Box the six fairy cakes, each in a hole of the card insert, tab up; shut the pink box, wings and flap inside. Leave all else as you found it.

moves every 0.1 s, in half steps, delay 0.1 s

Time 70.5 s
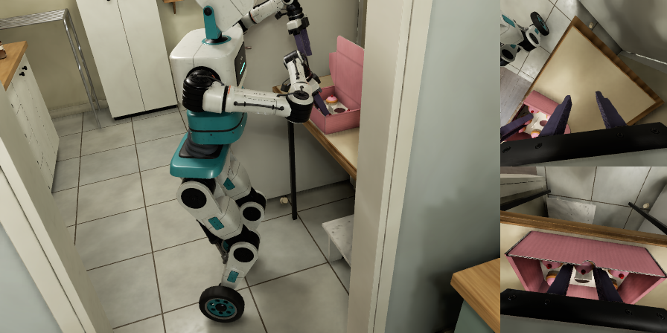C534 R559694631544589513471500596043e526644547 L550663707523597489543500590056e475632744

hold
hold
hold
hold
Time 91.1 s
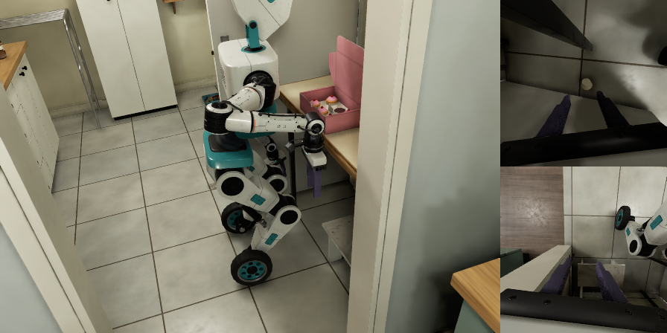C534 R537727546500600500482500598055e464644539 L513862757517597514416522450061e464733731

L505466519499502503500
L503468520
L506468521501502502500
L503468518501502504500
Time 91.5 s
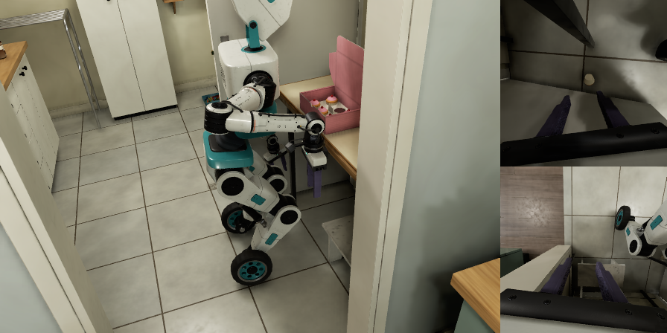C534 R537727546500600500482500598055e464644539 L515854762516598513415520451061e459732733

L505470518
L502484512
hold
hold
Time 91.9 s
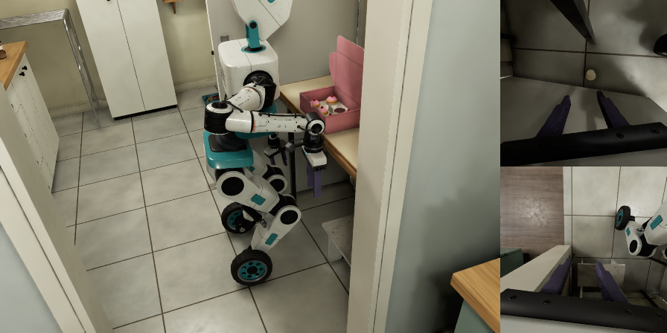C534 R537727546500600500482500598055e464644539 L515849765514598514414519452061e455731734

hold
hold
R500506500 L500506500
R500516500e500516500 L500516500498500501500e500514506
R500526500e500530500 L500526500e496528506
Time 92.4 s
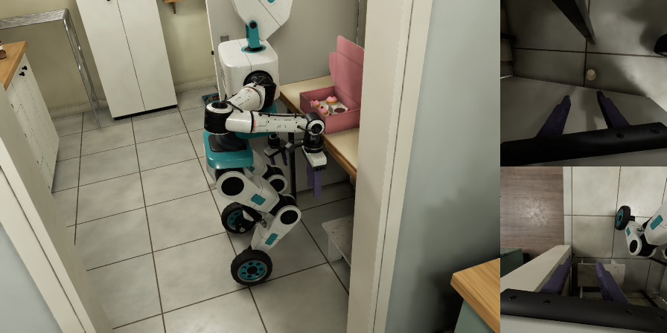C534 R537727546500600500482500598055e464644539 L515849765514598514414519452061e456731735

R500534500e500540500 L500534500e496538501
R500544500e500540500 L499544498e502540499
R500554500e504540499 L499554498e509544501
R500550500e502540499 L499552498e506544500
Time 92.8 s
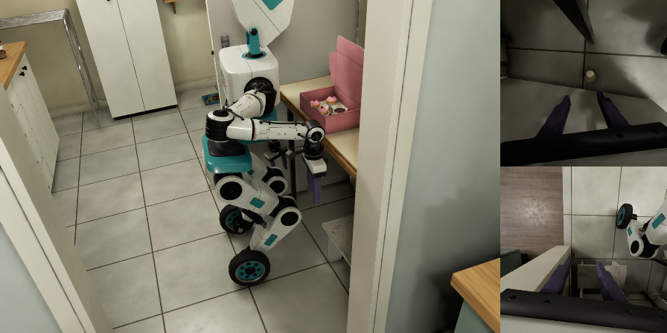C534 R537735546500600500482500598055e464652539 L515857765514598513414518452061e456738735

R500542500e500542500 L500542500e500542500
R500540500e500542500 L500538500e497540499
R500540500e500542500 L500540500e500540500
R500538500e500540500 L500540500e500540500
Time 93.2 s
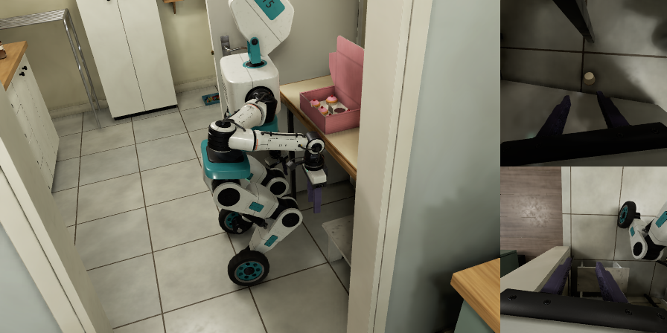C534 R537746546500600500482500598055e465661539 L515867765514598513414519452061e457748735

R500540500e500540500 L500540500e500540500
R500538500e500540500 L500538500e497540499
R500540500e500542500 L500540500e497540499
R500542500e500542500 L500542500e500540500
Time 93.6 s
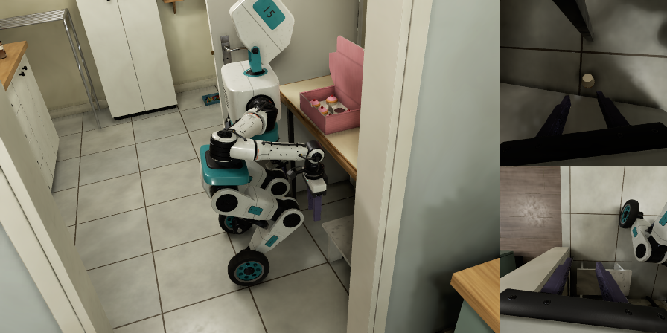C534 R537754546500600500482500598055e465670539 L515876765514598513414519452061e457757735

R500542500e500540500 L500542500e500540500
R500540500e500540500 L500540500e498540501
R500540500e500542500 L500540500e498540501
R500540500e500542500 L500540500e500540500
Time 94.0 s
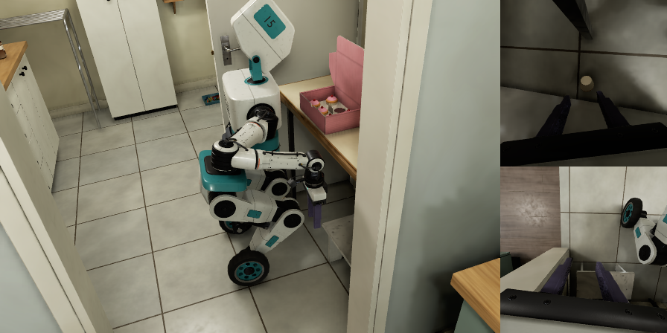C534 R537764546500600500482500598055e465679539 L515885765514598513414519452061e457766735

R500540500e500540500 L500540500e499540498
R500540500e500540500 L500540500e499540498
R500538500e500540500 L500538500e497540499
R500532500e498540501 L500534500e494538500
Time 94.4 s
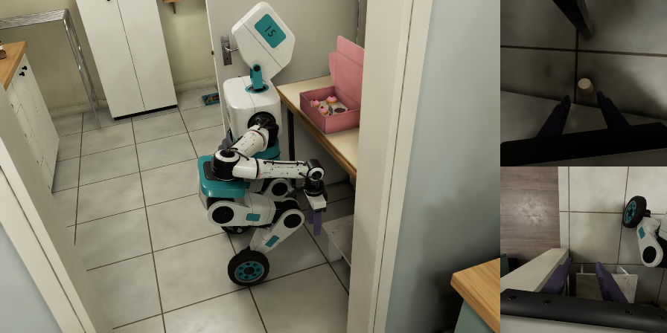C534 R537773546500600500482500598055e464688539 L515894765514598513414518452061e457775735

R500524500e496536501 L500524500e489534500
R500514500e498522501 L500512500e491518499
R500504500
hold
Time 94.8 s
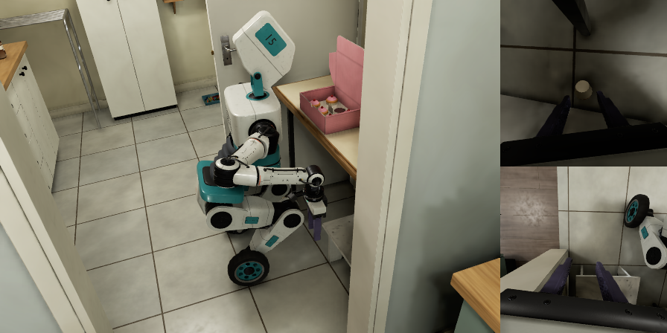C534 R537778546500600500482500598055e464696539 L515900765514598513414518452061e455782735

hold
hold
L501516502502500499497
L504530505502498499500
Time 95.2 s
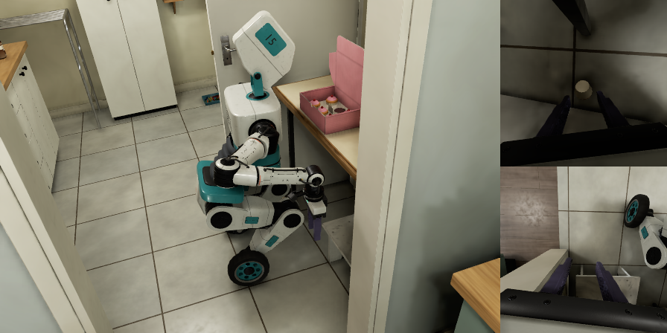C534 R537778546500600500482500598055e464695539 L515900765514598513414518452061e456782735

L504532505
L504530505
L504530505
L504528505
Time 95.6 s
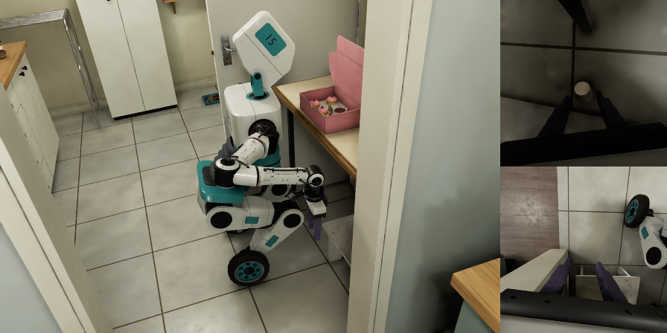C534 R537778546500600500482500598055e464695539 L516906766514598514415519451058e462783736

L503526503
L503526503
L503526503
L503524503
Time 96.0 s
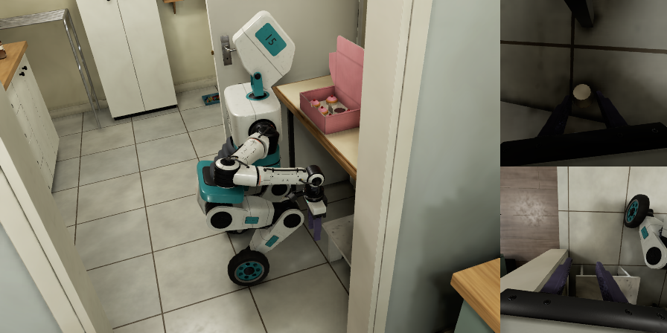C534 R537778546500600500482500598055e464695539 L517913767514598514415519451058e470784738

hold
L501504502
hold
L500500500500498500485
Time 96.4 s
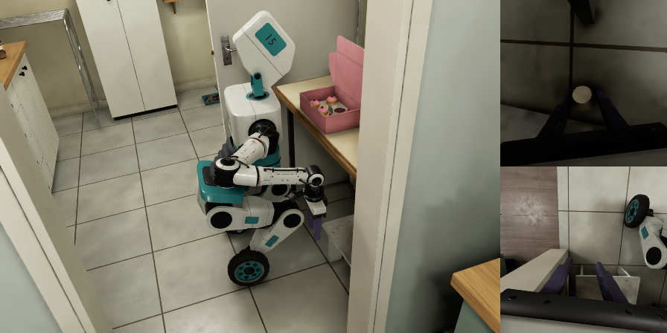C534 R537778546500600500482500598055e464695539 L517916768514598514415519451058e476784739

hold
hold
hold
hold
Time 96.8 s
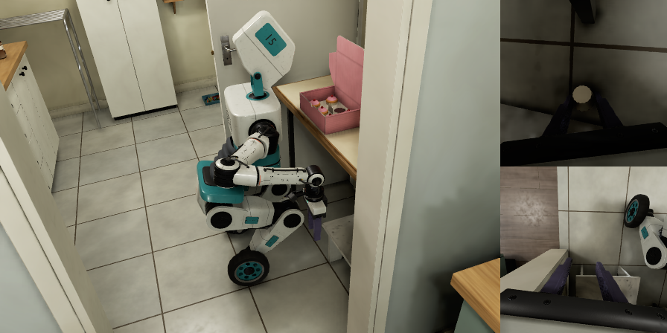C534 R537778546500600500482500598055e464695539 L517916768514598514415519451047e476784739

hold
hold
hold
L499486496
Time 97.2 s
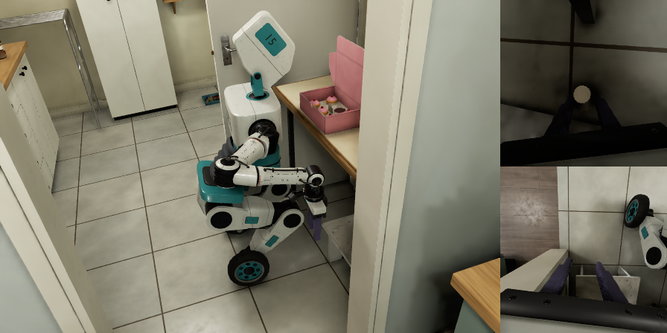C534 R537778546500600500482500598055e464695539 L517916768514598514415519451044e476784739

L496470495
L494462496
L494462496
L494462496
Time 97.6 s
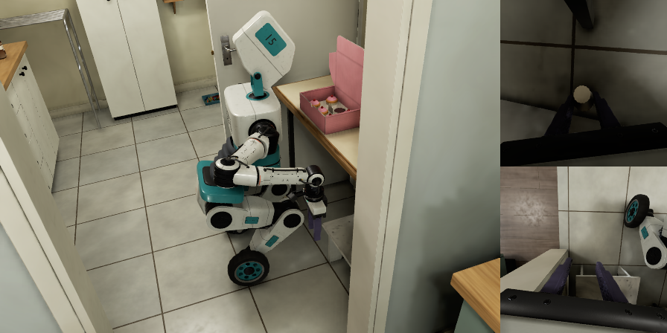C534 R537778546500600500482500598055e464695539 L516909767514598514415519450044e467784736

L494466496e460492501
L497480497e476494505
Le493498503
hold
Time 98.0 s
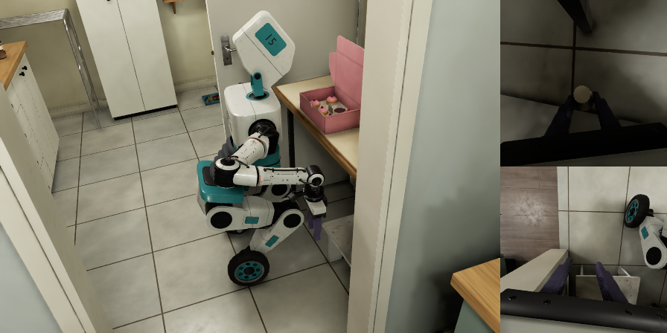C534 R537778546500600500482500598055e464695539 L515903766514598514415519451044e459783736

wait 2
R500496500 L501496502
R500490500e500488500 L501488502e500488500
R500482500e500478500 L500480500e502478499
R500474500e502472499 L501474497e504472499
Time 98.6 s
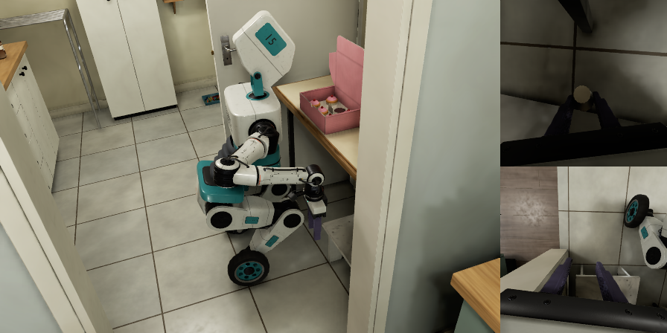C534 R537777546500600500482500598055e464695539 L515902766514598514415519451044e458782736

R500468500e500466500 L499468498e502468499
R500460500e500460500 L500462500e500462500
R500454500e498458501 L500456500e496458500
R500448500e498458501 L500448500e491458499
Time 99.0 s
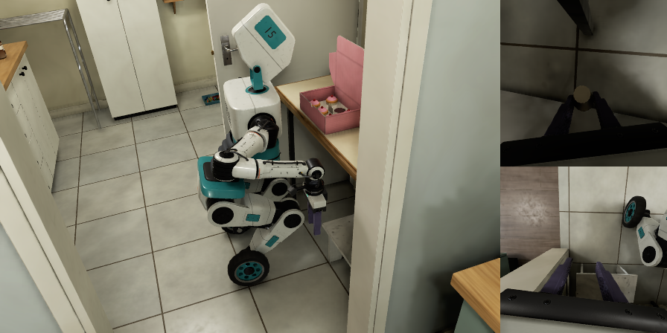C534 R537769546500600500482500598055e464687539 L515895766514598514415519451044e458774736

R500452500e498460501 L500450500e491458499
R500460500e500460500 L501458502e498460501
R500462500e500460500 L498462501e500460500
R500460500e500460500 L500460500e500460500
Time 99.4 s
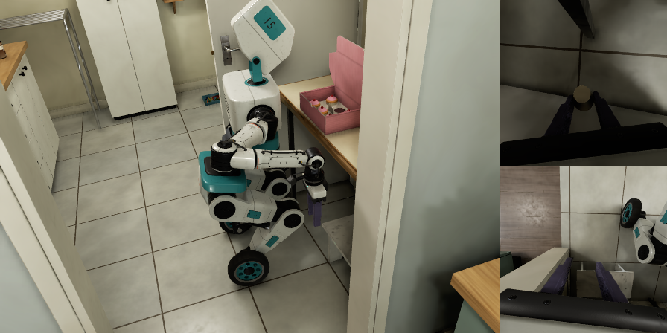C534 R537759546500600500482500598055e464678539 L515884766514598514415519451044e457765735

R500462500e500462500 L500462500e502460499
R500462500e500460500 L500462500e502460499
R500462500e502460499 L500462500e502460499
R500460500e500460500 L500460500e500460500
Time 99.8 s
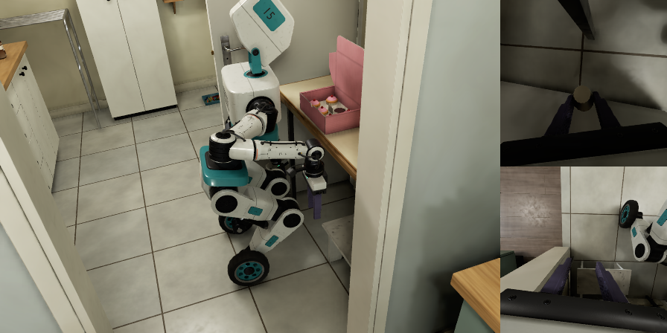C534 R537750546500600500482500598055e464669539 L515876766514598514415519451044e457756735

R500460500e500460500 L500460500e500460500
R500462500e500460500 L500462500e501460502
R500462500e500460500 L500462500e503460501
R500458500e500458500 L502458499e500458500
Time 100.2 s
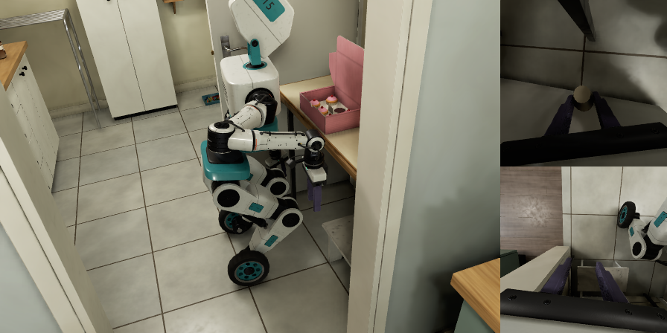C534 R537741546500600500482500598055e464660539 L515867766514598514415519451044e457747735

R500460500e500458500 L502458499e500458500
R500458500e500458500 L500458500e497458499
R500460500e500460500 L500460500e500460500
R500462500e500460500 L500462500e500460500
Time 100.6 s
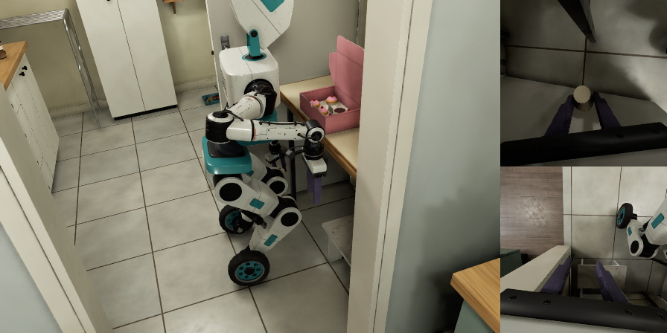C534 R537732546500600500482500598055e464651539 L516858766514598514415519451044e457738735

R500460500e500462500 L500460500e498460501
R500460500e500462500 L500460500e500460500
R500460500e500460500 L498460501e499460498
R500462500e500460500 L500462500e502460499
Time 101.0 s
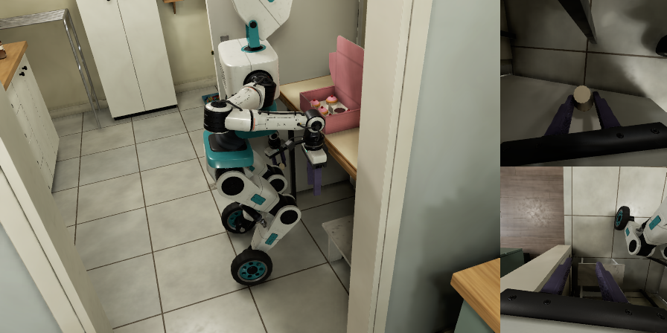C534 R537723546500600500482500598055e464642539 L515849766514598514415519451044e457730736

R500462500e500460500 L500462500e500460500
R500462500e500460500 L500460500e500460500
R500458500e500460500 L500458500e498460501
R500460500e500460500 L500460500e500460500
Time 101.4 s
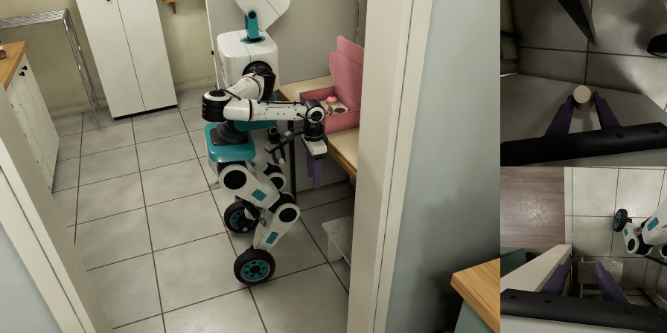C534 R537715546500600500482500598055e464633539 L515840766514598514415519451044e457721735

R500460500e500460500 L500460500e500460500
R500462500e500460500 L500462500e502460499
R500460500e500460500 L500460500e500460500
R500460500e500460500 L500460500e500460500
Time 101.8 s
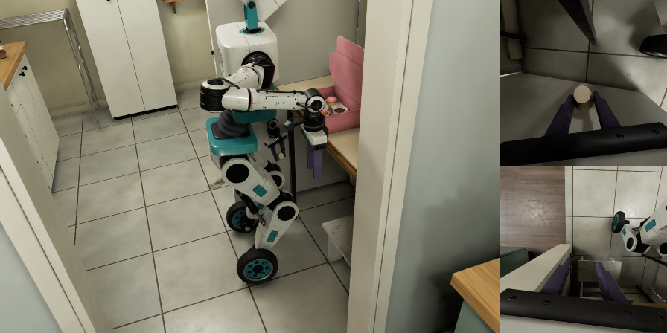C534 R537706546500600500482500598055e464625539 L515831766514598514415519451044e457712735

R500464500e502460499 L500462500e503460501
R500470500e502460499 L500470500e509462501
R500478500e502468499 L502478499e509468501
R500484500e502482499 L502484499e504480500
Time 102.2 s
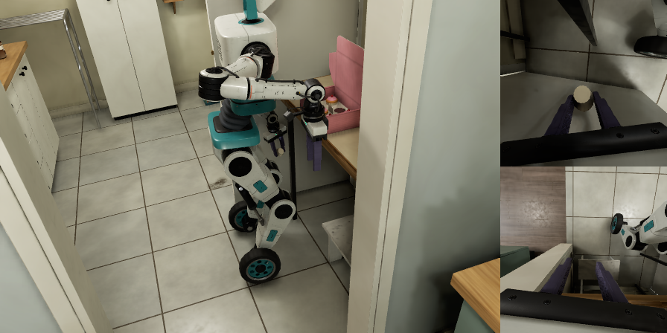C534 R537698546500600500482500598055e464616539 L515823766514598514415519451044e458703736

Le498492501
hold
hold
hold
